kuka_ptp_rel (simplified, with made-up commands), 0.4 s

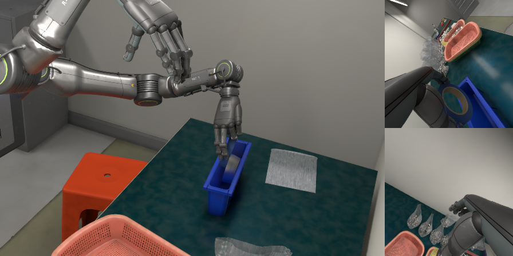R joints 122 9 34 14 -116 25, 707 21 735, 0 0 -100, 100 0 0, 114, tips 18 -13 147, 25 124 148, 5 125 149, -15 125 145, -33 123 122. L joints 40 60 74 -92 95 104, 678 551 244, 28 7 -96, -22 98 1, 103, tips 18 3 148, 28 -118 149, 8 -117 149, -12 -51 67, -26 -49 61. Torso joints 660. Camera 1217 -812 1170, -38 77 -51, 87 49 8

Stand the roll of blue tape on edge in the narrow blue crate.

L: PTP_REL {A1 -4.08, A2 -2.73, A3 -1.08, A4 -1.78, A5 -4.18, A6 -4.31}
L: GRIP(87.8)
